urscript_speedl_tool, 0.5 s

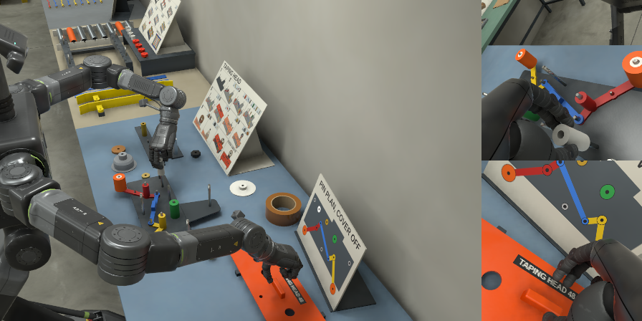R 109 990 914, 0 100 0, 93 0 38, 38, tips 15 20 124, 24 73 125, 6 73 125, -10 40 66, -21 39 60. L -263 937 1364, 0 100 2, 30 -2 95, 15, tips 16 -29 124, 24 -60 125, 7 -58 126, -10 -43 56, -22 -42 51. Base. Camera 1063, 0 56 83, 100 -1 0

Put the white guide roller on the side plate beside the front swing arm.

speedl(in_tool([0.000, 0.000, 0.000, 0.00, 0.00, 0.00]), a=5) # right
rq_move(152) # right
set_thumb([0.000, 0.000, 0.000]) # right
set_index([0.000, 0.000, 0.000]) # right
set_middle([0.000, 0.000, 0.000]) # right
set_ring([0.000, 0.000, 0.000]) # right
set_little([0.000, 0.000, 0.000]) # right
speedl(in_tool([0.000, -0.001, 0.080, 0.00, 0.00, 0.00]), a=5) # left
rq_move(255) # left
set_thumb([0.000, 0.000, 0.000]) # left
set_index([0.000, 0.000, 0.000]) # left
set_middle([0.000, 0.000, 0.000]) # left
set_ring([0.000, 0.000, 0.000]) # left
set_little([0.000, 0.000, 0.000]) # left
set_base([0.000, 0.000, 0.000])
